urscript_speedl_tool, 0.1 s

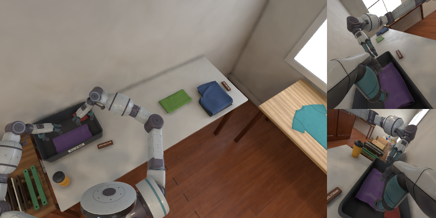R -460 1352 743, -8 100 -5, -83 -10 -55, 67, tips 21 14 153, 30 102 154, 6 102 154. L -650 1351 615, 8 100 5, -83 10 -55, 67, tips 22 -14 153, 30 -102 154, 6 -102 154. Base. Camera 1546, 7 84 54, 100 -8 0

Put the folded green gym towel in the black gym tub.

speedl(in_tool([0.000, 0.000, 0.000, 0.00, 0.00, 0.00]), a=5) # right
rq_move(111) # right
set_thumb([0.000, 0.000, 0.000]) # right
set_index([0.000, 0.000, 0.000]) # right
set_middle([0.000, 0.000, 0.000]) # right
speedl(in_tool([0.000, 0.000, 0.000, 0.00, 0.00, 0.00]), a=5) # left
rq_move(110) # left
set_thumb([0.000, 0.000, 0.000]) # left
set_index([0.000, 0.000, 0.000]) # left
set_middle([0.000, 0.000, 0.000]) # left
set_base([-0.007, -0.058, 0.00])
